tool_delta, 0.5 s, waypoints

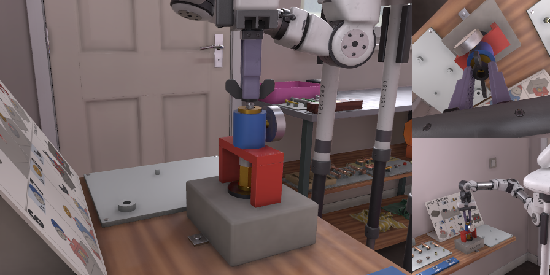R 57 58 480, 0 100 0, 0 0 -100, 21. Camera 256, 0 25 97, 100 0 0

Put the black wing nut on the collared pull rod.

R500500504500500511490
